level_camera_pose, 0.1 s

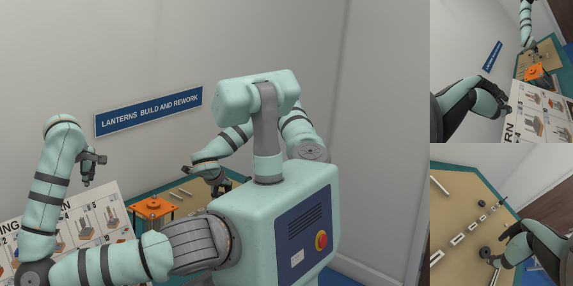R 64 899 1663, 0 100 0, 67 0 74, 23, tips 13 15 105, 13 64 106, 5 36 62. L -263 634 1262, 1 99 17, -5 17 -98, 9, tips 13 -29 105, 18 -50 105, 4 -50 106. Base. Camera 957, 2 39 92, 100 -5 0
R516725666500600500567500574023t500500500i500500500m500500500 L434658565501599517495517402009t500500500i500500500m500500500 B500500500

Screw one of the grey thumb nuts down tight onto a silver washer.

R516729666500600500568500573023m500500501 L434658565501599517495517402008i500500499
